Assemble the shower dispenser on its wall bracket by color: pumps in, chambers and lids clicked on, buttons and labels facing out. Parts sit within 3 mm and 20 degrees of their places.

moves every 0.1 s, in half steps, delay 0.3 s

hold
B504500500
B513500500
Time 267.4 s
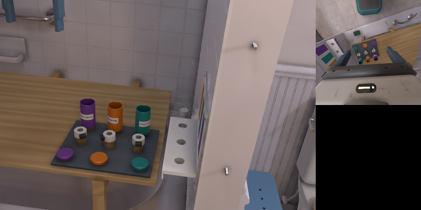C531 R440567427500600500405500532110e402503342

B522500500
B525500500
B520500500
hold
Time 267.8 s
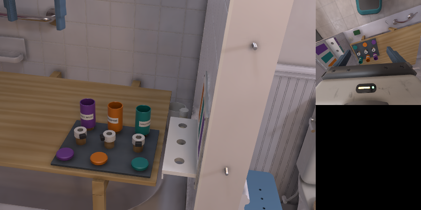C531 R442567433500600500405500532110e403503347

hold
hold
hold
hold
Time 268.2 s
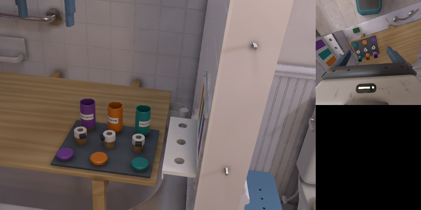C531 R443567436500600500405500532110e405503352

hold
hold
hold
R502524511501494499460
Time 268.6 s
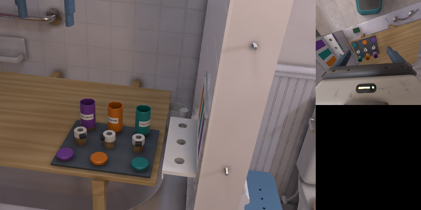C531 R443567437500600500405500532110e405503352

R503550524504488499460
R504574537504482499460
R507590543506480500461
R508596547507478499500
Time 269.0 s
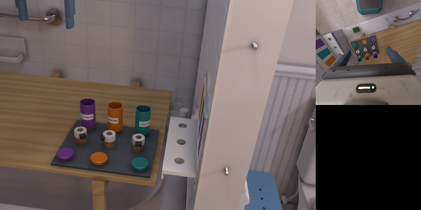C531 R443572439501600502404500528099e406503353

R508598547507476499500
R505598547507476499500
R507596546507478499500
R507596546507478499500
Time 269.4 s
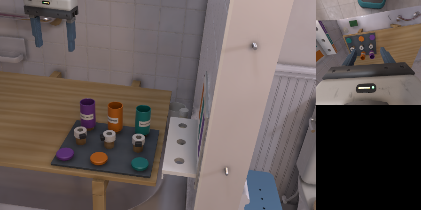C531 R445592448500600506401500512063e410505363

R507596546508476500500
R505598547508476500500
R505596547508478500500
R505596547508478500500
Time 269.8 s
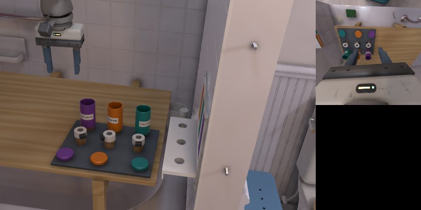C531 R446615459499599511400500493060e415509377

R507596546508478500500
R507596546507476502500
R505596547507476502500
R505596547507478502500
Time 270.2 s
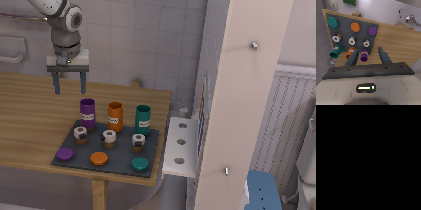C531 R447636469496599516403500477060e421517391

R505596544507478502500
R506588541507480502500
R504578537507482502500
R503556527506486503500
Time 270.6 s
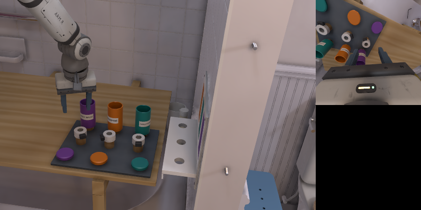C531 R448654478492598519407500463060e428530406

R502538517504490502500
R501518510
R498508504
hold
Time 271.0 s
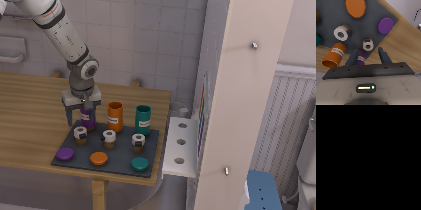C531 R449667484489597521412500453060e432540415

R500500500
hold
hold
R497516503500498500500
R494532505
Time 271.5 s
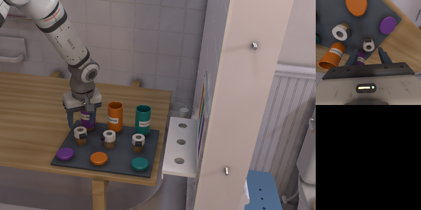C531 R449668485489597521412500453060e432541415

R493542510500498500500
R493542510500498500500
R496536507
R497528506
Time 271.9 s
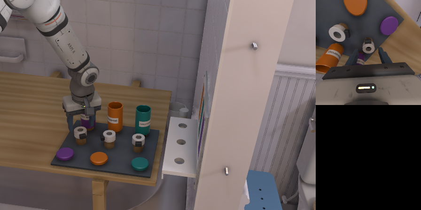C531 R448675486488597521413500451060e433545418

R498514504
hold
hold
R499500499500500500471
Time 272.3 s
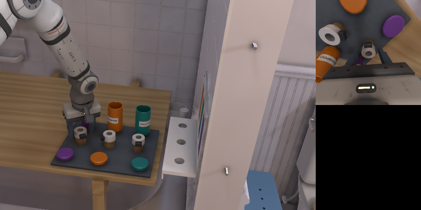C531 R447680487488597521413500451060e433549421

hold
hold
hold
hold
hold
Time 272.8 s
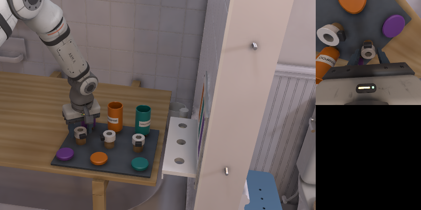C531 R447680487488597521413500451042e433549421

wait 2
R500472500
R501446499500502500500
R510438490500514500500
R519448479500528500500
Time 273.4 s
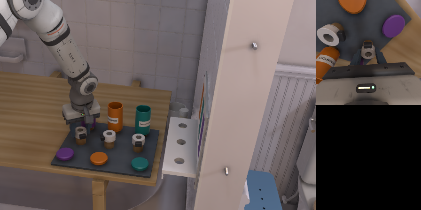C531 R447678487488597521413500451041e433548421

R529456467500536500500
R535462459500540500500
R541466453500540500500
R543468452500540500500
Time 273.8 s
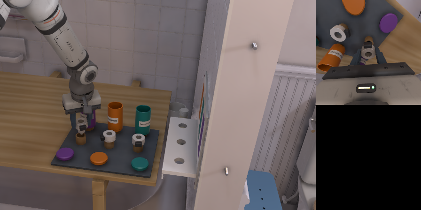C531 R450668484491597523407500463041e432539414

R546470449500540500500
R544472448499540501500
R546472446497540500500
R549472447499540499500
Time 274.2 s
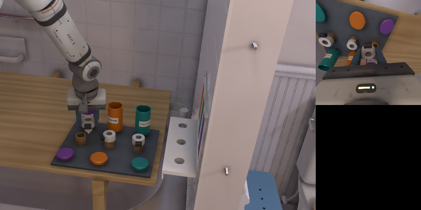C531 R459660475498597525400500492041e433531405

R547474445500540500500
R549474444500540500500
R547474445500540500500
R547474445499540499500
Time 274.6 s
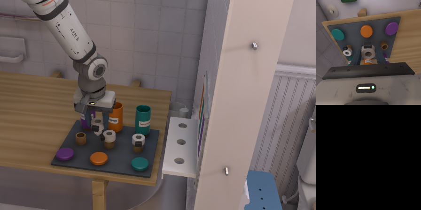C531 R469655464505597524402500521041e435526397

R546474444499540499500
R549474444500540500500
R549474444500540500500
R547474442500540500500
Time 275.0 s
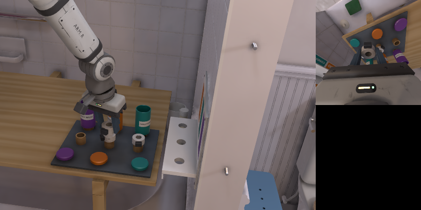C531 R479649452512597521412500548041e436521389

R547474445499540499500
R549474447499540499500
R550474448500540500500
R550474448500540500500
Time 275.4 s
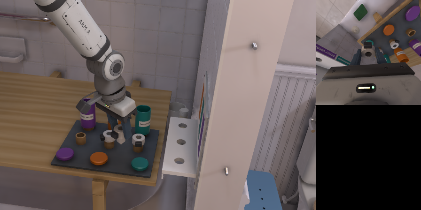C531 R489644440517597517430499572041e437518382

R551474449500540500500
R551474452499540501500
R554476455497540500500
R555478460499538499500
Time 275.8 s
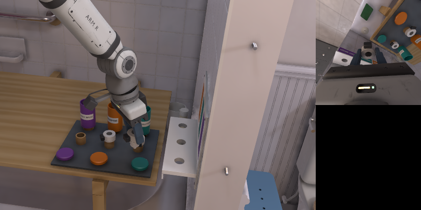C531 R499638429521597512454499589041e438516376

R559478467500538500500
R565480475500540500500
R564488484499538499500
R558498489499532499500
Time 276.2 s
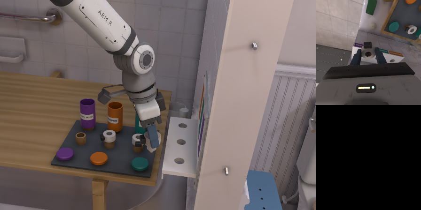C531 R511634420523597505481500598041e442516373

R540508493500522500500
R523516495500512500500
R510514499501506499500
R506510500
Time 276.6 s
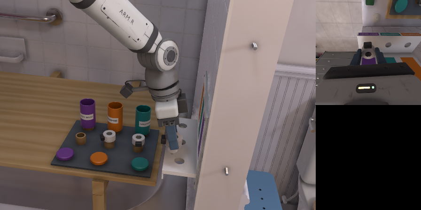C531 R524632417524597498507500600041e448520375

hold
R501502499500500500500
hold
hold
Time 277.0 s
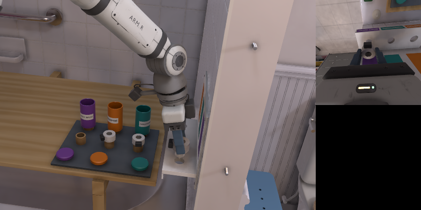C531 R526635416524597498511500599041e450522376

hold
R498510504
R498520507
R500528506
R501528501
R500530500
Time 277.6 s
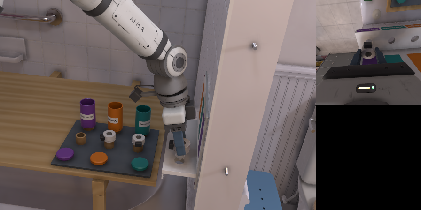C531 R526637417524597498511500599041e451523377

R500528500
R500524500
R500518500
R499510499
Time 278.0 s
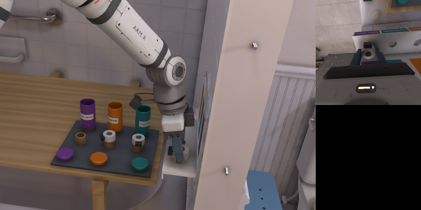C531 R526642417524597498511500599041e454525379

hold
hold
R500504500500500500513
hold
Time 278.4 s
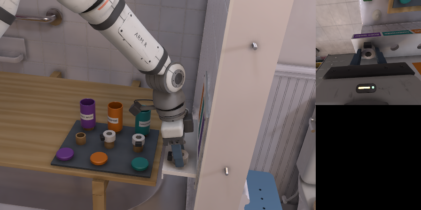C531 R526645417524597498511500599041e454526379

hold
R500500500
hold
hold
R486496502
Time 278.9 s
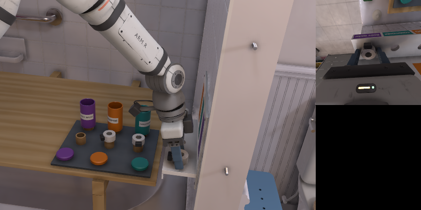C531 R526645417524597498511500599054e455526379

R459488506
R440484509500492500500
R437484512500478500500
R444490516500468500500
R450494522499462501500
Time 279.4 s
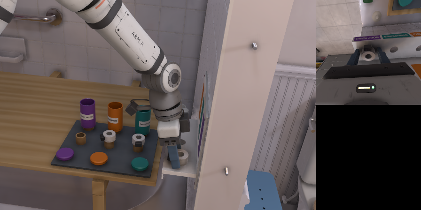C531 R519643418524597498509500600054e450523379

R455498528499460501500
R462502533500460500500
R468506536501460501506
R472510540501460501500
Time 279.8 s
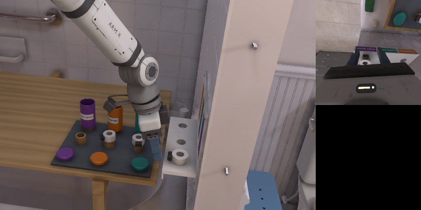C531 R509642422524597503486500599054e443519378

R477512546500460500500
R480516549500460500500
R483518552500460500500
R487520553500460500500
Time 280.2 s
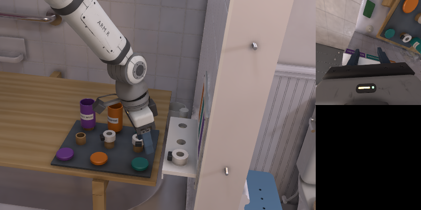C531 R502643430522597510458500591054e442519381

R491522555500460500500
R494526558501460501500
R496526561501460501500
R498528562500460500500
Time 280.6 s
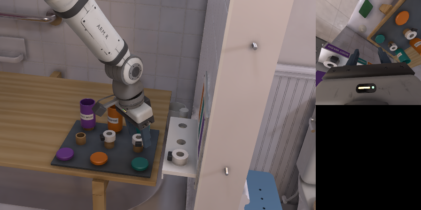C531 R499648442518597516431500572060e444523387

R498528562500462500500
R498528559500462500500
R498526559501462499500
R497528558501462499500
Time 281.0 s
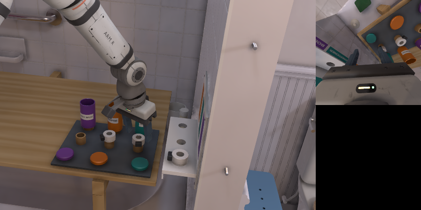C531 R498653454513597520415500553060e448530394

R497528555501462501500
R498530554501462501500
R500528550500464500500
R498528545500466500500
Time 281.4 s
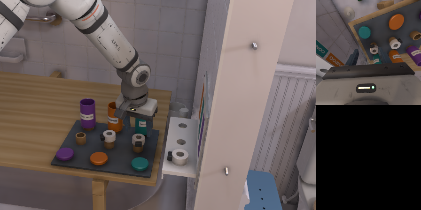C531 R497659466507597523404500527060e451539402

R497526535501472499500
R498520521501480499500
R500512511500488500500
R500506506
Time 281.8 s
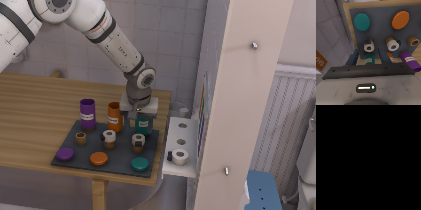C531 R497665476500597524400500502060e454547408

R500504503500498500500
hold
hold
hold
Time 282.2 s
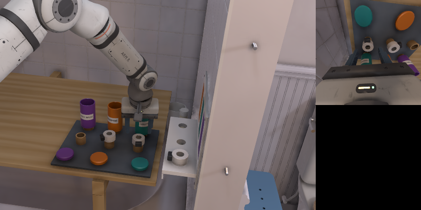C531 R497668479499597524400500494060e454550409

R501516504
R503532509501498501500
R501544513
R502542511
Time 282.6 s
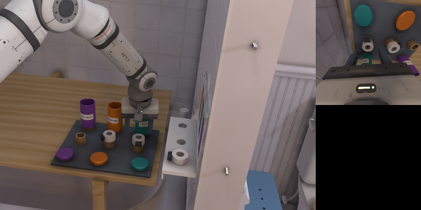C531 R497670479498597524400500494060e455551410

R500536508
R500526506
R498514504
R499504501
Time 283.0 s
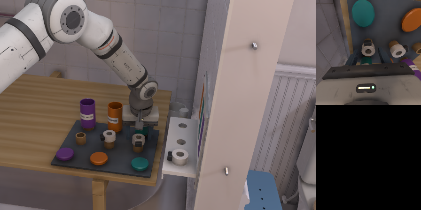C531 R497678481498597524400499493060e457557413

hold
R501500499500500500471
hold
hold
hold
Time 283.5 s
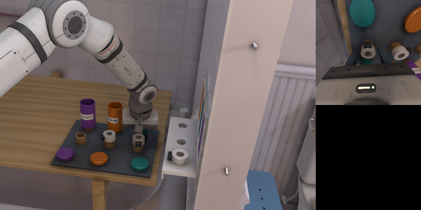C531 R497680482498597524400499493060e457559414

hold
hold
hold
hold
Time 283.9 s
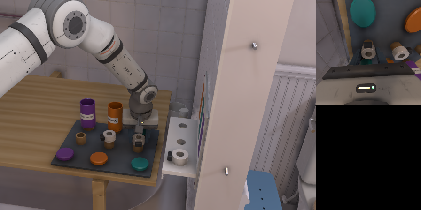C531 R497680482498597524400499493041e457559414

R500472500
R500446500500502500500
R502434496501514499500
R502442490500528500500
R506446483500536500500
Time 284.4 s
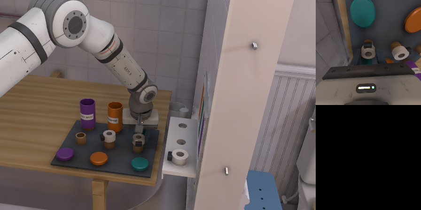C531 R497674482498597524400499493041e456556412

R508448476500540500500
R510450469500540500500
R510454464500540500500
R511458459500540500500
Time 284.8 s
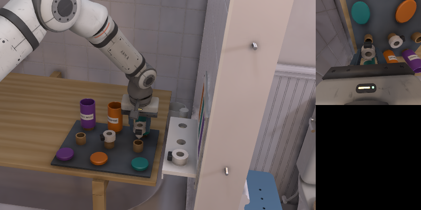C531 R498664480503597525401500513041e452546408

R513460455500540500500
R514462451499540501500
R515464448499540501500
R515464448499540499500
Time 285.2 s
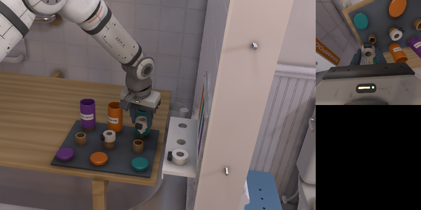C531 R500655472510597523409500542041e449537402

R516464447499540499500
R516466447500540500500
R518468445500540500500
R520468448500540500500
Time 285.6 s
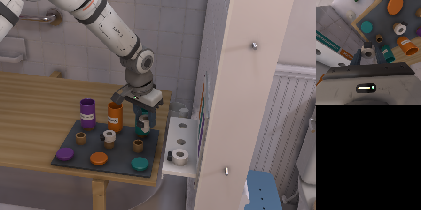C531 R504647461516597519425500566041e447530395

R522468450499540501500
R526470454499540501500
R528470457500540500500
R533472462500540500500
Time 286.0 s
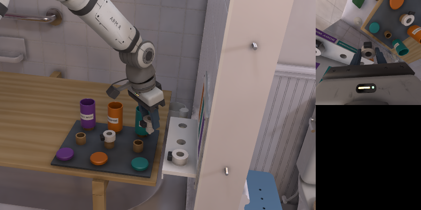C531 R508640450521597514448499585041e445525388

R538474467500540500500
R548478475499538499500
R552484482499538499500
R554492488500536500500
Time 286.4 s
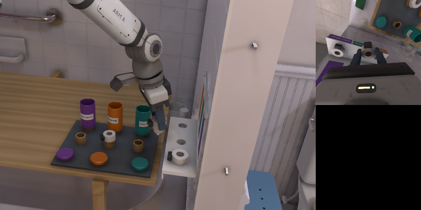C531 R514634441523597507474499597041e446523385

R548500490500532500500
R536510494500522500500
R520516498500512500500
R509514497500506500500
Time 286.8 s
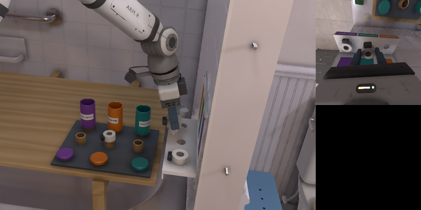C531 R526632437524597499504500600041e451527385

R504510499
R503504500
hold
R500500500
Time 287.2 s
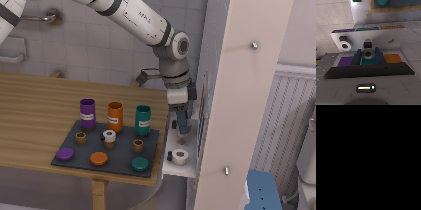C531 R529634437524597498510500599041e454530387

hold
hold
R500500500500502500500
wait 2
R499510501
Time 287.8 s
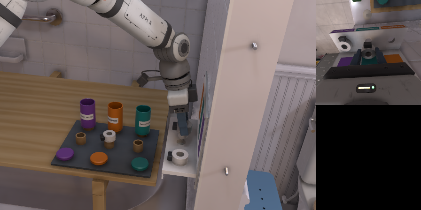C531 R529635437524597498510500599041e454530387

R496520501
R497526503
R499528501
R500530500
